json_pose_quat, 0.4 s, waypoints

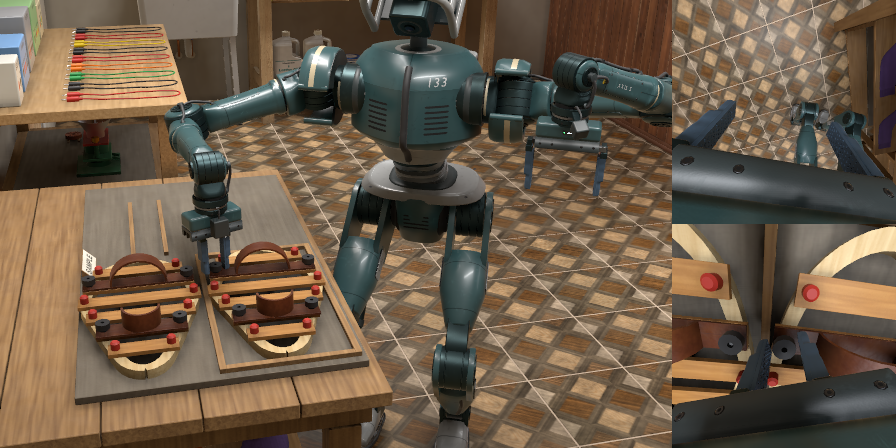R 475 -313 62, 0 1 -100, -76 65 1, 33. L 380 342 274, 0 0 -100, 0 -100 0, 110. Base. Camera 1920 356 855, -88 -25 -41, -28 96 0
{"right": {"position": [0.475, -0.313, 0.062], "rotation": [0.003, -0.418, 0.909, 0.006], "gripper": 0.033}, "left": {"position": [0.380, 0.342, 0.274], "rotation": [0.001, 1.000, 0.000, 0.002], "gripper": 0.110}, "base": [0.000, 0.000, 0.000]}

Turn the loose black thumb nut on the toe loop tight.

{"right": {"position": [0.475, -0.311, 0.063], "rotation": [0.003, -0.645, 0.764, 0.004]}}
